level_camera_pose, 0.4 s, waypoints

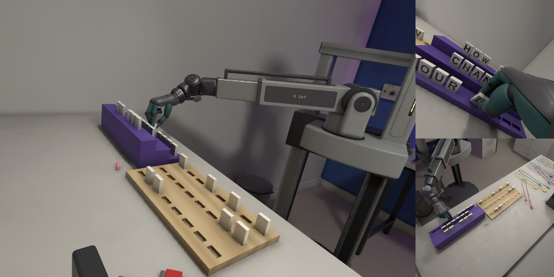R -151 316 974, -20 94 -29, -79 -33 -52, 5, tips 14 38 122, 23 58 122, 6 58 122, -8 29 64, -17 31 56. Base. Camera 1200, 6 33 94, 99 -17 0
R462579494480594471421467448005t500500500i500500500m500500500r500500500l500500500 B500500500

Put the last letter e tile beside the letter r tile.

R462580494487596477420476445000t501517493i499492497m499491496r500500499l501500501
